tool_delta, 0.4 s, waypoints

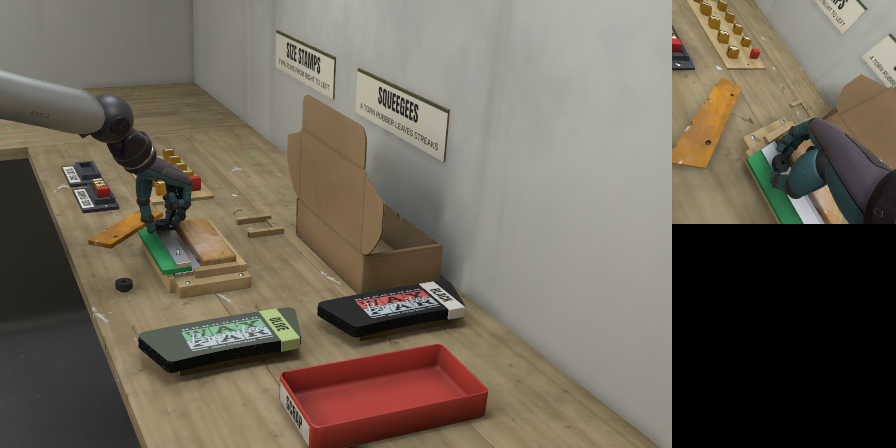R -283 569 1401, 0 100 -2, 61 2 79, 30, tips 15 24 125, 23 69 126, 6 69 126, -10 40 66, -21 39 59. Base. Camera 631, 1 37 93, 100 -4 0

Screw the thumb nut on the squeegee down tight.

R499499499499500387499t500501500m500499500r500500500l500501499 B500500500
